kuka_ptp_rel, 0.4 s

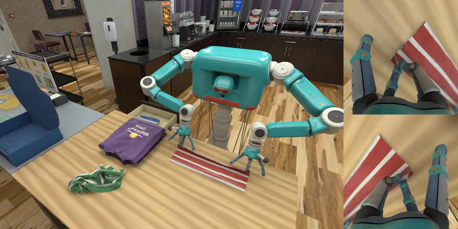R joints 62 39 -85 112 -134 77 92, 397 -126 844, 28 1 -96, -96 -1 -28, 0, tips 0 -4 124, 85 0 118, 0 4 127, -76 0 122. L joints 46 59 -74 121 -137 73 79, 389 250 841, 28 1 -96, 96 3 28, 0, tips 0 1 123, 75 0 122, 0 -6 128, -83 0 119. Torso joints 510. Base. Camera 1112 249 1590, -71 -44 -55, -51 86 -2

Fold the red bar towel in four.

R: PTP_REL {A1 4.33, A2 0.68, A3 4.37, A4 -5.21, A5 13.20, A6 0.39, A7 -8.75}
L: PTP_REL {A1 5.98, A2 -0.23, A3 3.08, A4 -5.74, A5 14.81, A6 2.50, A7 -7.72}
